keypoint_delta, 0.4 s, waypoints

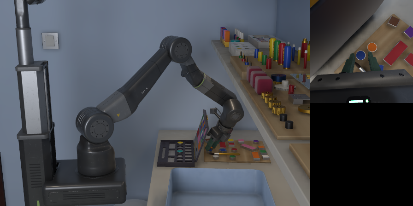R 242 692 1856, -37 85 38, 72 0 69, 34. Base. Camera 731, 0 25 97, 100 2 0

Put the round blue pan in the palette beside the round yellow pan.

R495512500501501501501501501 B500500500
